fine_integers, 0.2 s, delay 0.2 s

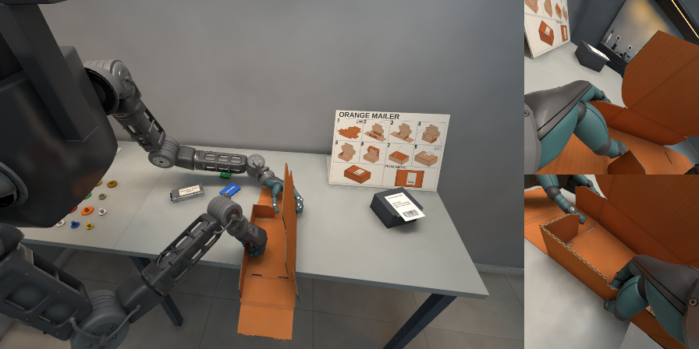R 432 32 865, -24 5 -97, 97 8 -24, 0, tips 16 39 122, 22 51 122, 5 51 122, -11 49 119. L 555 174 897, 10 -94 -34, -99 -10 0, 58, tips 15 -11 125, 21 -84 126, 4 -86 126, -12 -101 120. Base. Camera 513 -453 1607, -5 75 -66, 100 5 -2
43198,3162,86499,-19936,-21406,1923,0,1605,3874,12216,2158,5147,12246,474,5109,12154,-1149,4911,11937,55455,17388,89728,15487,-13960,10882,5826,1495,-1138,12466,2108,-8377,12559,360,-8551,12601,-1225,-10089,12007,0,0,0

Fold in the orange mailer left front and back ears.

42635,3301,85498,-19759,-21442,2088,0,2005,7101,10472,1970,3650,11511,417,4804,11991,-1149,4905,11931,54785,20798,89674,15508,-13955,10856,6660,1495,-513,12472,2102,-8827,12518,387,-8720,12490,-1221,-8887,12194,-1,1,1
